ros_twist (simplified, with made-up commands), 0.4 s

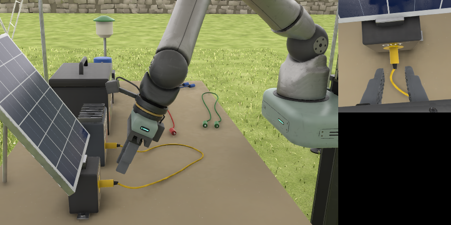R 579 353 873, 42 1 -91, 0 -100 0, 30. Base. Camera 560 1111 1230, -10 -95 -31, -100 10 2

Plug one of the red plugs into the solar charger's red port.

twist: {linear: {x: -0.074, y: -0.002, z: 0.054}, angular: {x: 0.00, y: 0.00, z: 0.00}}
gripper: {position: 0.030}
cmd_vel: {linear: {x: 0.000, y: 0.000}, angular: {z: 0.000}}
